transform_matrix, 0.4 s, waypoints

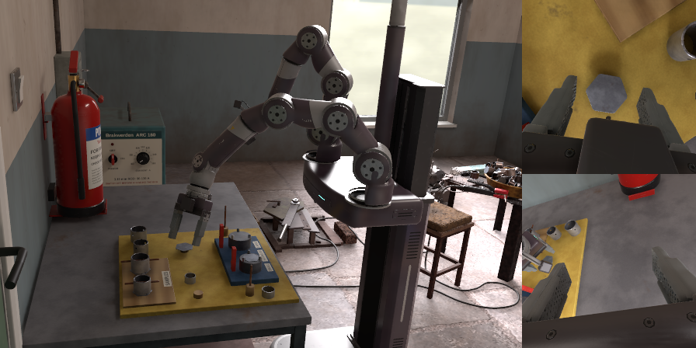R 402 -243 232, 83 20 -52, 13 -98 -17, 94. L 559 62 53, 31 33 -89, 73 -68 0, 73. Base. Camera 740 1513 760, -25 -91 -33, -97 25 5
right matrix: 0.544 0.128 0.829 0.402 -0.074 -0.977 0.200 -0.243 0.836 -0.170 -0.522 0.232; gripper: 0.094
left matrix: 0.605 0.733 0.310 0.559 0.653 -0.680 0.333 0.062 0.455 0.001 -0.890 0.053; gripper: 0.073
base: 0.000 0.000 0.000

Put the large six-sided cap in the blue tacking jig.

right matrix: 0.544 0.128 0.829 0.402 -0.073 -0.977 0.199 -0.243 0.836 -0.169 -0.522 0.232
left matrix: 0.605 0.733 0.311 0.563 0.653 -0.680 0.332 0.066 0.455 0.002 -0.891 0.037
